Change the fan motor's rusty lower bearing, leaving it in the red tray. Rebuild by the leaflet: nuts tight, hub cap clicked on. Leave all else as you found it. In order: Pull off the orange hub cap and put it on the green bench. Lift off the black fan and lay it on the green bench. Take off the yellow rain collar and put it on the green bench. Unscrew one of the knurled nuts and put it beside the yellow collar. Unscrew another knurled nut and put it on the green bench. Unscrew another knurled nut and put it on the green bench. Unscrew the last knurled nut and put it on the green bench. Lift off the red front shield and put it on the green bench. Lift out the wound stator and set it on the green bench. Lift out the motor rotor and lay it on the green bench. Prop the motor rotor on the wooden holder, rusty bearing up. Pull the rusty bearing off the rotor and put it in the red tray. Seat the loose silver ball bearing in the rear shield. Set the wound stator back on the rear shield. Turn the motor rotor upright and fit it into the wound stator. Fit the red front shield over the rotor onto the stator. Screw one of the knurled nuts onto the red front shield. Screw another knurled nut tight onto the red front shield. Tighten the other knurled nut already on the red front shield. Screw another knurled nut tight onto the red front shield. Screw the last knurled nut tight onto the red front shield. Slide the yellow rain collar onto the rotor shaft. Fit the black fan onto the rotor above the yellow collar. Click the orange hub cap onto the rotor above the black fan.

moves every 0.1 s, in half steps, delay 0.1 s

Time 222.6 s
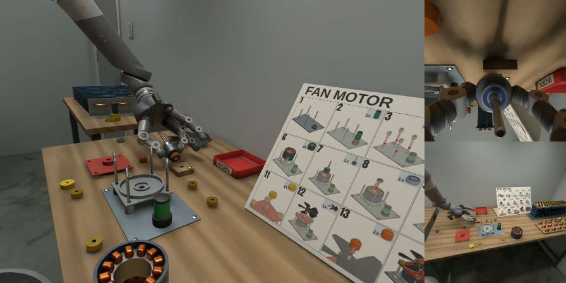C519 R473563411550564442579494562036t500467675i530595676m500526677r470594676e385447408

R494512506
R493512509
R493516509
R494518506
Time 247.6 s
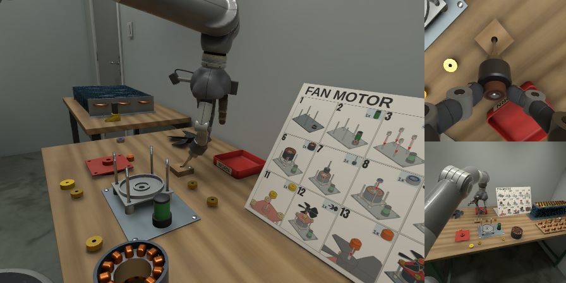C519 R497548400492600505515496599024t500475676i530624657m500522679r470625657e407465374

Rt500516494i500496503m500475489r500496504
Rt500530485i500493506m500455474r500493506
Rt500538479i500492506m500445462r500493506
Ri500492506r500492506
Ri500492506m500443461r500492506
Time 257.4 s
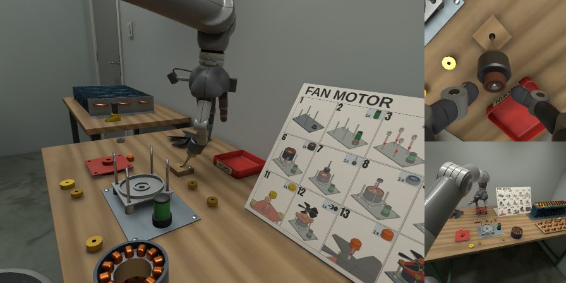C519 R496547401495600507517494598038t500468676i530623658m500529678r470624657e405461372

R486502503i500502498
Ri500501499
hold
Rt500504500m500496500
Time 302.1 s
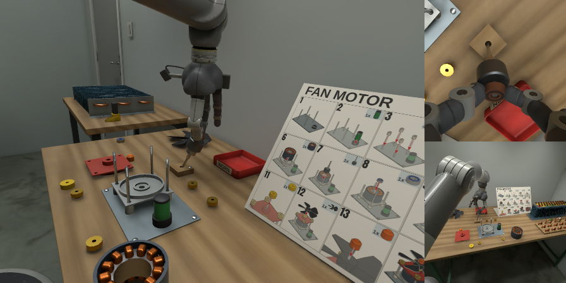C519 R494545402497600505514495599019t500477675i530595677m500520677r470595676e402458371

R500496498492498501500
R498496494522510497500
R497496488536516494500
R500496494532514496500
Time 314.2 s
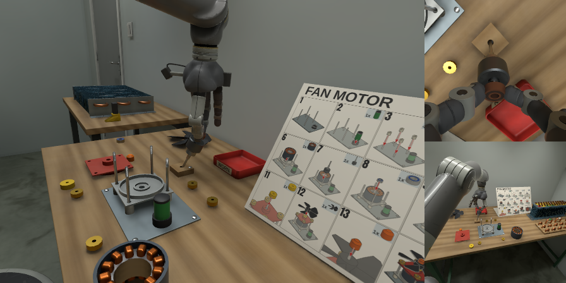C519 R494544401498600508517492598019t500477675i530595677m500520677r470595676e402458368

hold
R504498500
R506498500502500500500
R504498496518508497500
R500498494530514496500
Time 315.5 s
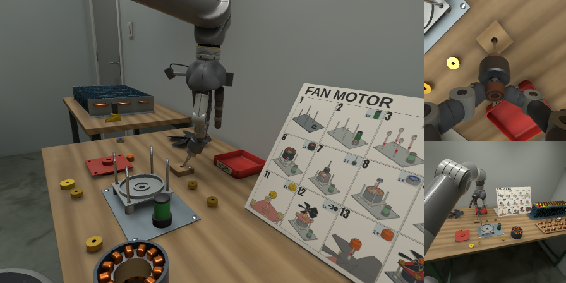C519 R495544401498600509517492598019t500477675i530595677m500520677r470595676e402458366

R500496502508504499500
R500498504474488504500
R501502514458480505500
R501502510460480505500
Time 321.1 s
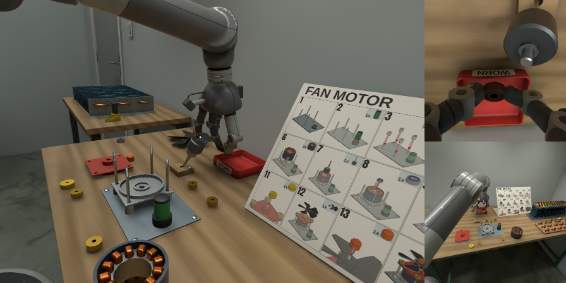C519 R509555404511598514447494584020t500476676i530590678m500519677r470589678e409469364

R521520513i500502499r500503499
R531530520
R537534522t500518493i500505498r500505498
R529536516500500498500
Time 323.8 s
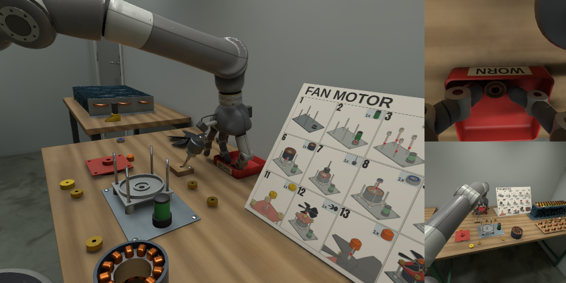C519 R518568409512598514447495584034t500470675i530611667m500528678r470610668e416484372

Rt500494501i500515489r500516489
Rt500495501i500510492r500511491
Rr500506495
Ri500505496
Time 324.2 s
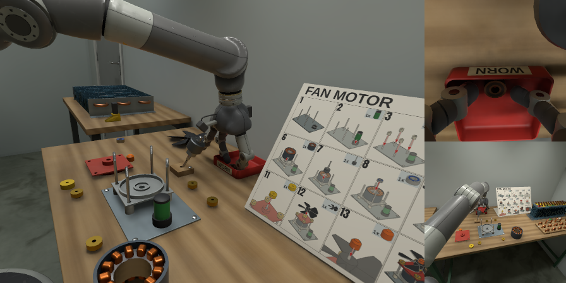C519 R518568409512598514447495584038t500467676i530619662m500528678r470621660e416484372

Rt500498501r500504496
Rr500502498
R500496500i500504496
R498478502500500502500t500499501r500503497
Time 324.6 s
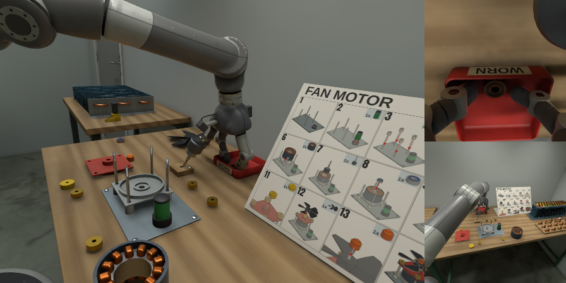C519 R518568409512598514447495584039t500466676i530623659m500529678r470622659e416483372

R498460502t500501500
R498454502t500503499i500504496
R500462500i500503497
hold
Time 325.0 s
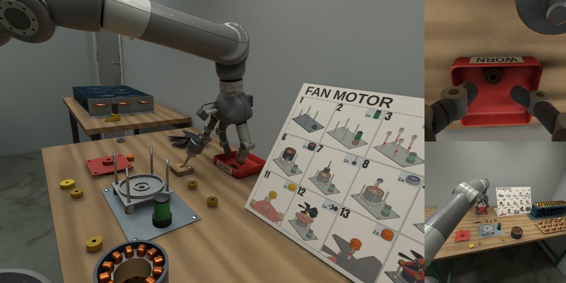C519 R517559409512598514447495584038t500468676i530621660m500529678r470622659e415481373

R500496500
Rt500501500
Ri500503497
Rt500499501m500502501
Rt500487505m500514504
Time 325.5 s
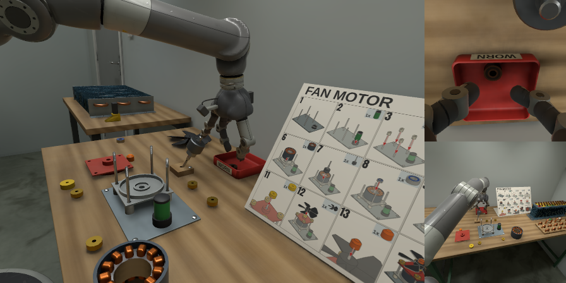C519 R517559409512598514447495584037t500469676i530620661m500529678r470622659e415481373

Rt500465506i500503497m500536505
Rt500451502m500551501
Rt500454497i500503497m500548496
Rt500469495i500506494
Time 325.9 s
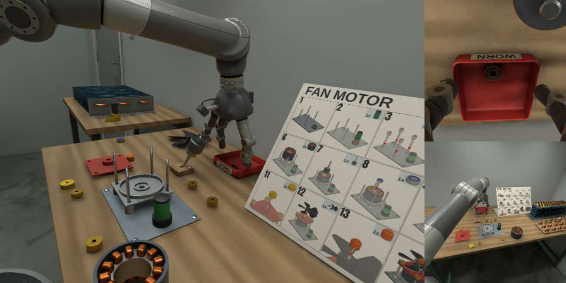C519 R517559409512598514447495584127t500427681i530618663m500577682r470622659e415481373

Rt500481495
Rt500490497
Rt500494498
R494494506t500503499m500493500r500503497
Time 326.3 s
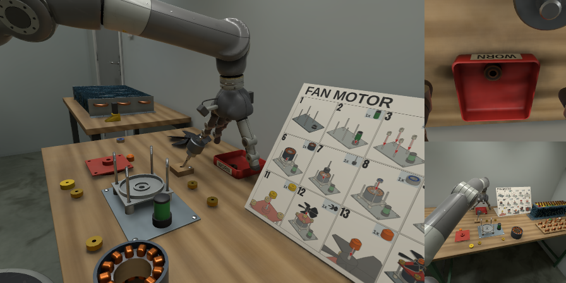C519 R517559409512598514447495584152t500409677i530619662m500590678r470622659e415481373

R481482521t500510499m500488500
R465472542t500510499m500488500
R446474562t500510499m500489499r500503497
R432484571t500508500m500489500
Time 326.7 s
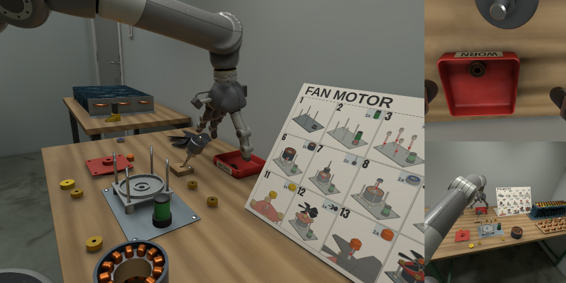C519 R510554418512598514447495585133t500420676i530619662m500576678r470621660e411471374

R426490569t500507500m500489500
R422492565t500507500m500488500
R420496561500502500500t500507500m500488500e466450500
R416498558500510502500t500507500m500488500
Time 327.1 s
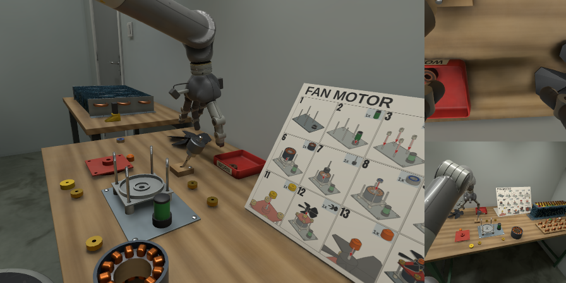C519 R493553433513598513447495585110t500428676i530619662m500562678r470621660e403458374

R413500554500526504500t500508499m500488500
R411502552498542506500t500509499m500488499
R409504550497552508500t500509499m500488494
R409504544497558508500t500509500m500488489
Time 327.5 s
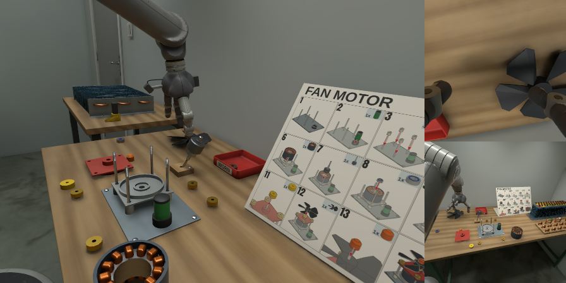C519 R473553444512599508475495597087t500437676i530619662m500547676r470621660e393447381

R408506538499562508500t500510500m500487483
R406508534501564508500t500510500m500489487
R406510530501566508500t500510499m500489493
R406512526501566510500t500512492m500497498
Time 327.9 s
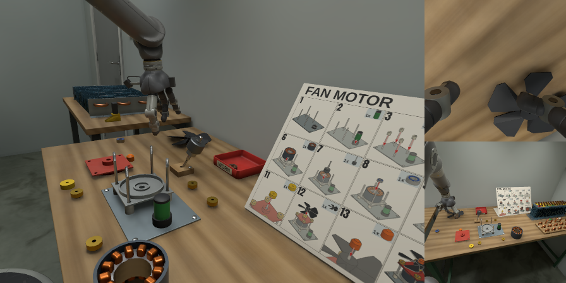C519 R449556452509600502531495595058t500449675i530619662m500530660r470621660e383439390

R405514522503564510500t500512488m500495500
R405516516503562508500t500513484
R402522510503556508500t500512488e464478508
R412526506502546506500t500509493
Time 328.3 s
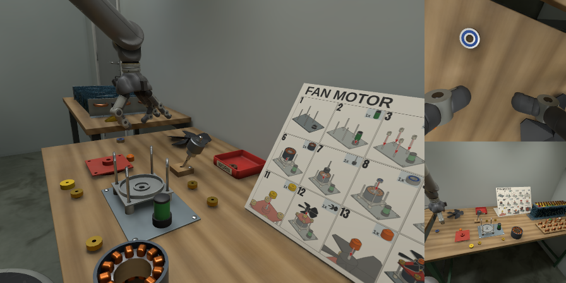C519 R430559456505600501566496575040t500464660i530619662m500527660r470621660e374434393

R436530500502534504500t500507498
R460526501502520504500t500496505m500497499
R482514499502508504500t500502502i500503497m500485493r500501499
Rt500503500i500508493m500501500r500505496
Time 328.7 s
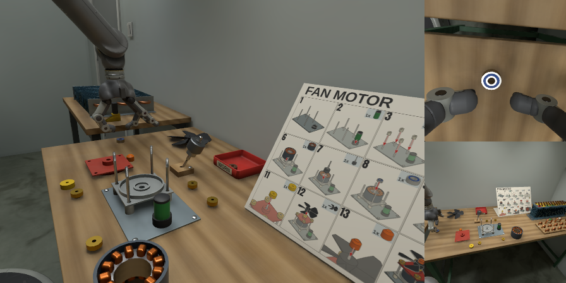C519 R420564456503600502579497562033t500467660i530619662m500523659r470621661e371432395

R500498500500500500500m500504501
Rt500503498i500505496r500505496
R500500500i500502498
R502508498
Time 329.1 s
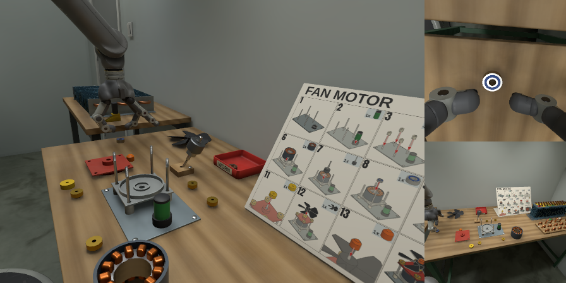C519 R420564456503600502579496562032t500471658i530624657m500526660r470624658e371432395

R502524500
R500536502
R500538500
R500532498
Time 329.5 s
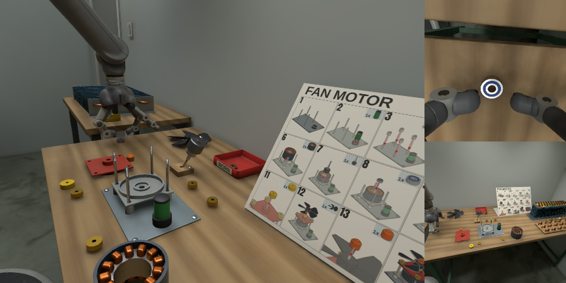C519 R421572456503600502579497562032t500472658i530625657m500527660r470625657e374435397

R500516500
hold
hold
Rt500506500m500496501
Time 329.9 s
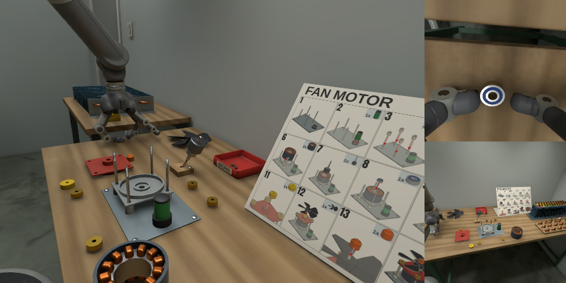C519 R421573456503600502579497562032t500472658i530625657m500527660r470625657e375436397

hold
Rm500495500
Rt500498500m500495500
Rm500495500
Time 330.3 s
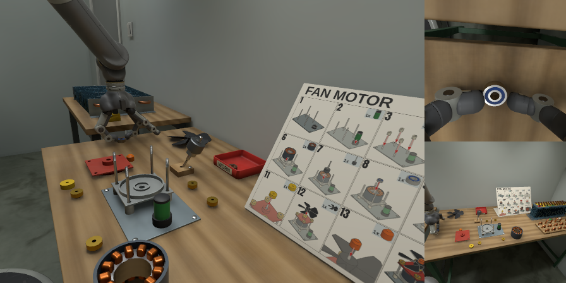C519 R421573456503600502579497562022t500476658i530625657m500522660r470625657e375436397

Rm500495500
Rm500495500
Rm500495500
Rm500495500
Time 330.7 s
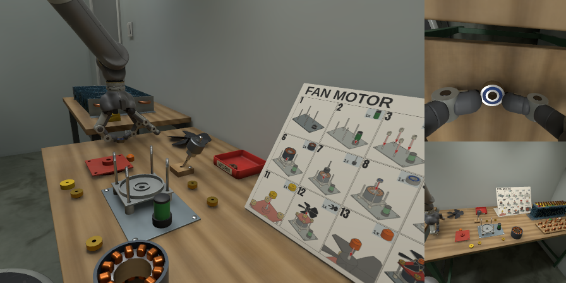C519 R421573456503600502579497562020t500473658i530625657m500516661r470625657e375436397

Rt500502500m500499500
Rt500504499i500498502m500497498r500498502
Rt500506498i500493506m500495497r500494505
Rm500494496r500493506
Rt500506498i500493506m500493496r500493506
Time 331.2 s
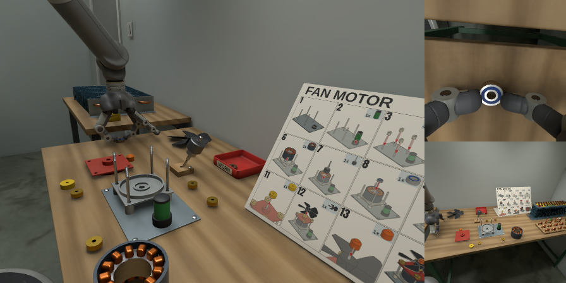C519 R421573456503600502579497562019t500474658i530621660m500516661r470621660e375436397

Ri500492506r500492506
Ri500492506r500492506
Ri500492506r500492506
R500496500i500492505r500492505
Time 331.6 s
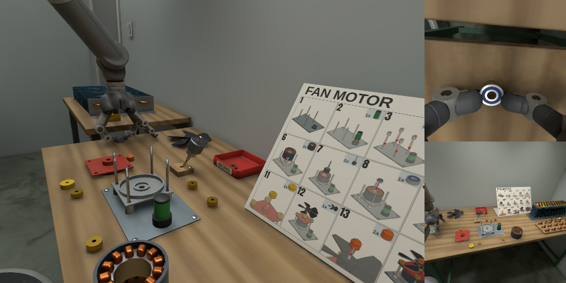C519 R421573456503600502579497562019t500474659i530612668m500516661r470612668e375436397

R500484500
R505466490500496500500
R518450465500484500500i500496502r500495502
R530442440500472500500i500495503r500494503
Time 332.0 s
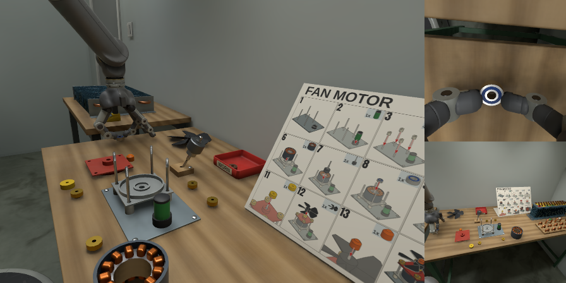C519 R421568454503600502577496564019t500474659i530605671m500516661r470605671e372433393

R539448421500464500500i500494503r500494503
R542456413500460502500r500494503
R544462411500456502500
R546464409498452500500i500497501r500496502
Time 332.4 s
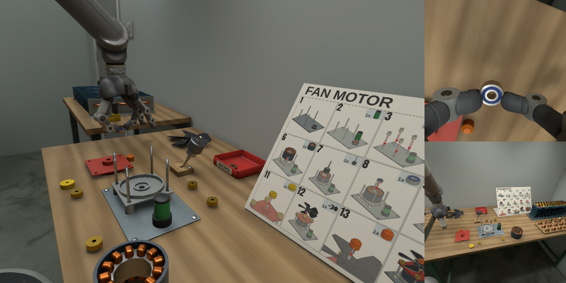C519 R430557436502600503555496583019t500474659i530599675m500516661r470598675e368429381

R546468409498450500500e497496450
R546470409500448500500i500497501
R546472407500446500500
R546472409498446500500
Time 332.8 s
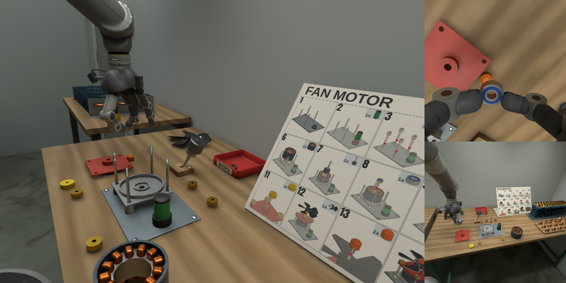C519 R442549413501600504513496599019t500474659i530595676m500516661r470595676e367428370

R546474409498448500500
R548478409498450500500
R548480407498450500500
R546482407500452500500
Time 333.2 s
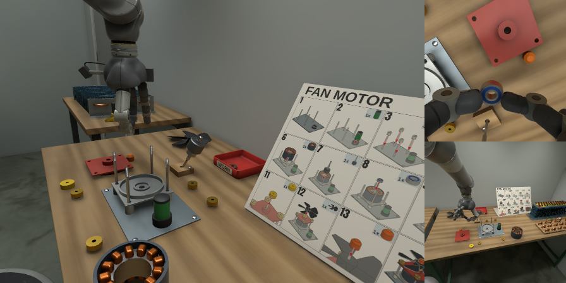C519 R452543392499600503474496596019t500474659i530595676m500516661r470595676e369430362

R546484407500456500500
R546494409498460500500
R545510415498466500500e529528454
R536528432500474498500
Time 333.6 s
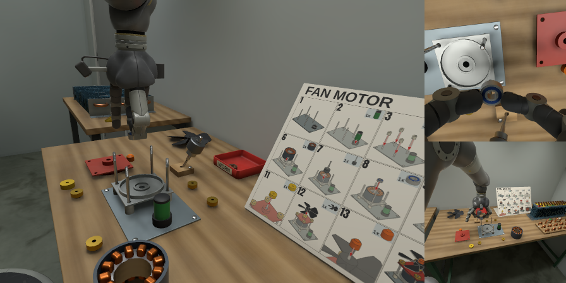C519 R462542372497600503446496584019t500474659i530595676m500516661r470595676e375435352

R518550465500486498500
R504562494
R498560504
R498546502
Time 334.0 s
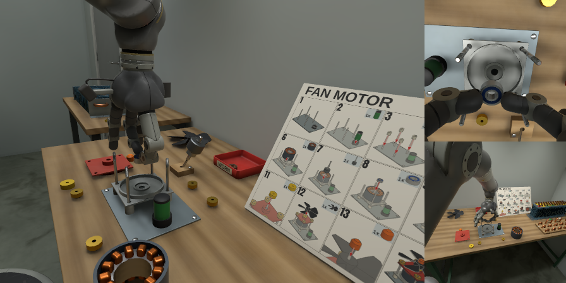C519 R465553368498600503440496580019t500474659i530595676m500516661r470595676e380440348

R498522500
hold
hold
hold
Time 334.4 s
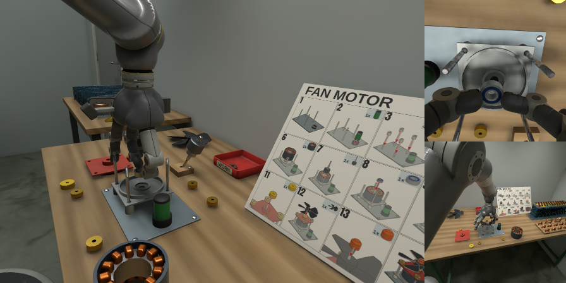C519 R464557368498600503440497580019t500474659i530595676m500516661r470595676e381441348

hold
hold
R500502504
R500506506
R498508506
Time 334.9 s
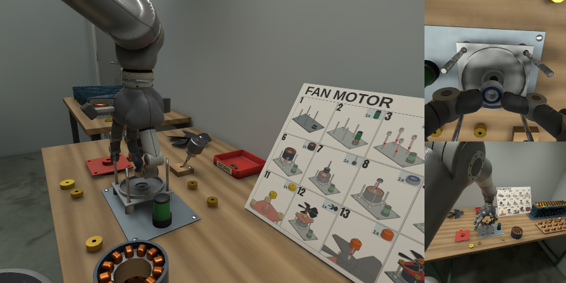C519 R464558368498600503441497580019t500474659i530595676m500516661r470595676e381441348

R498508504
R500508502
R502510500
R500510500
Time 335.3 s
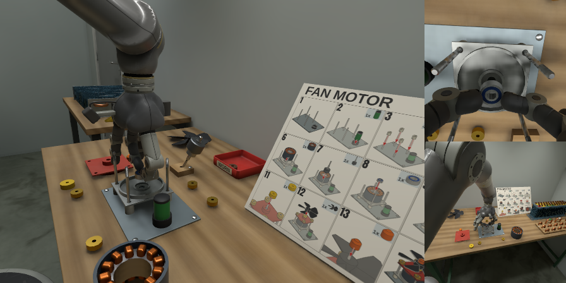C519 R464561369498600503440497580019t500474659i530595676m500516661r470595676e382442348

R500508500
R500508500
R500510500
R498510500
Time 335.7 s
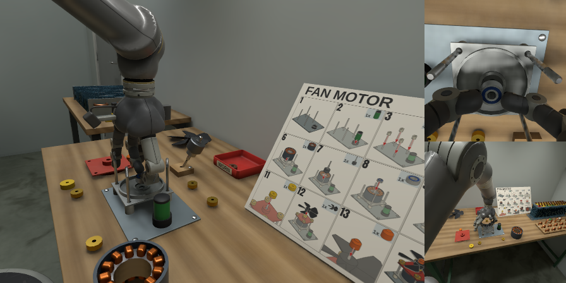C519 R464562369498600503441497580019t500474659i530595676m500516661r470595676e383442348

R498510500
R500510500
R500510500
R500510500
